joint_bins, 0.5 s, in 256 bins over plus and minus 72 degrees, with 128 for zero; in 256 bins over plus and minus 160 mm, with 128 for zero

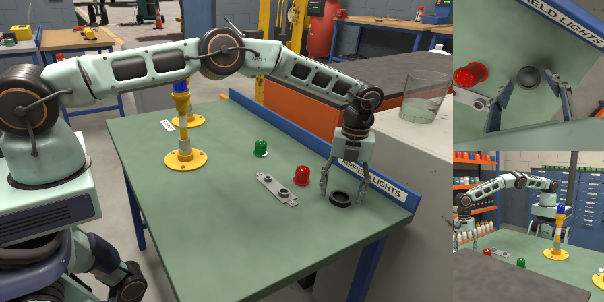R joints 7 76 -23 38 24 68 -63, 702 -176 830, 1 -1 -100, 65 -76 1, 81. Torso joints 381. Base. Camera 108 -612 1335, 41 77 -49, 88 -47 0

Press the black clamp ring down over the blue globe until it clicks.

128 129 128 127 128 128 128 149 128 128 128 128
